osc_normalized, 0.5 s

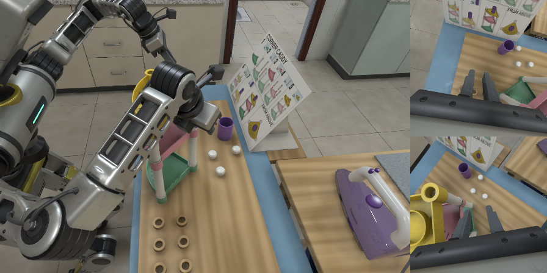R 540 -93 289, 30 40 -87, 79 -61 -1, 32. L 459 252 257, 50 4 -87, 8 -100 0, 18. Camera 495 -547 726, 8 69 -72, 100 -7 4

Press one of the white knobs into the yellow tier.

[0.281, 0.033, -0.671, 0.001, 0.001, 0.067, 0.12, 0.000, 0.000, 0.000, 0.000, 0.000, 0.000, 0.67]
